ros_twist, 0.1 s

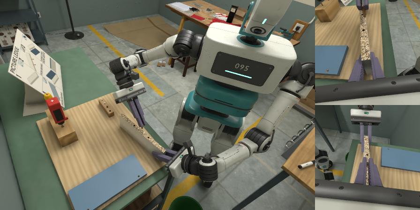R 348 -305 143, 37 60 -70, 85 -53 0, 6. L 396 -208 45, -31 -76 -58, -93 38 0, 18. Base. Camera 814 -132 757, -69 -17 -70, -34 93 10

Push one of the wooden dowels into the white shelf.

right_twist: {linear: {x: 0.019, y: 0.043, z: 0.002}, angular: {x: 0.00, y: 0.00, z: 0.00}}
right_gripper: {position: 0.000}
left_twist: {linear: {x: 0.000, y: 0.000, z: 0.000}, angular: {x: 0.00, y: 0.00, z: 0.00}}
left_gripper: {position: 0.000}
cmd_vel: {linear: {x: 0.000, y: 0.000}, angular: {z: 0.00}}
